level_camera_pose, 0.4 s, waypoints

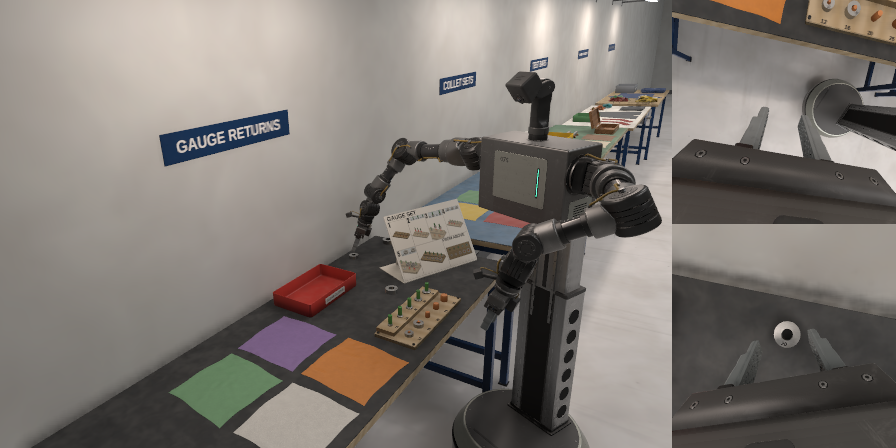R 44 920 2194, -36 93 7, 20 0 98, 65. L 399 772 1231, -26 94 21, 63 0 78, 42. Base. Camera 985, -2 34 94, 100 5 0
R511730799464593507520500598065 L600693558474594521563500578042 B500500500

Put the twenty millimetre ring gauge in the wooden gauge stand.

R509741800464593508521500598062
